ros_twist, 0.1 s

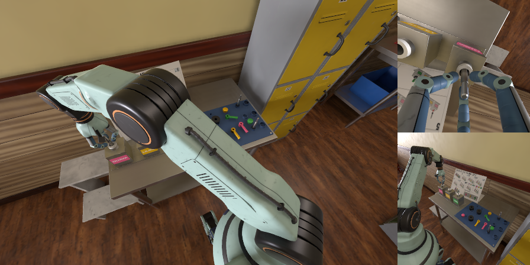R 472 419 162, 1 0 -100, 16 99 0, 22, tips 0 -19 146, 17 10 146, -16 9 147. Base. Head -21 57. Camera 38 185 703, 51 -20 -84, -36 -93 0

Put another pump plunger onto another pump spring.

twist: {linear: {x: 0.001, y: 0.000, z: 0.008}, angular: {x: 0.00, y: 0.00, z: 0.00}}
gripper: {position: 0.027}
thumb: {thumb_x: 0.000, thumb_y: 0.000, thumb_z: 0.000}
index: {index_x: 0.000, index_y: 0.000, index_z: 0.000}
middle: {middle_x: 0.000, middle_y: 0.000, middle_z: 0.000}
cmd_vel: {linear: {x: 0.000, y: 0.000}, angular: {z: 0.00}}
head: {pan: 0.00, tilt: 0.00}
